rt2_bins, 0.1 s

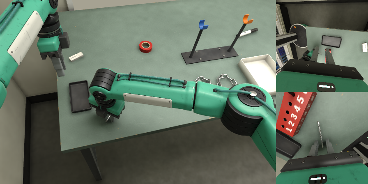R 657 122 13, 1 -1 -100, -63 -77 0, 26. L 755 242 197, -27 -3 -96, 96 -11 -26, 24. Camera 303 147 715, 52 -19 -83, -25 -97 6

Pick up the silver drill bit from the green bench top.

0 128 128 129 128 128 128 194 128 128 128 128 128 128 199
